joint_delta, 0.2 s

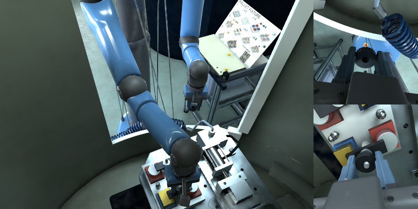R joints -1 45 63 0 -108 -161, 676 -207 479, 0 1 -100, 32 95 0, 35. L joints -28 -4 119 0 -112 1, 366 66 379, 3 -2 -100, -44 -90 0, 37. Torso joints 806. Base. Camera 898 -410 1252, -56 30 -78, 48 88 0

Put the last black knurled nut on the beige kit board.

R500504525497476503490 L499500501500500501488 B500500500
